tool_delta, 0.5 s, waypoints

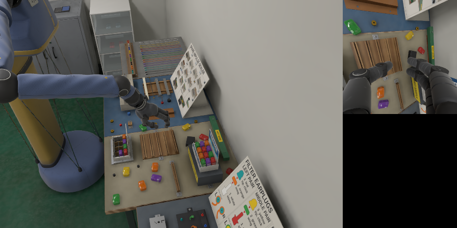R -90 1029 1065, 44 88 19, 90 -43 -8, 36, tips 0 -30 177, 15 28 178, -15 28 178. Base. Camera 1188, -2 67 74, 100 3 0

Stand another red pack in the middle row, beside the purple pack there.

R518572589527490432501t500499500i500499500m500500500 B500501501
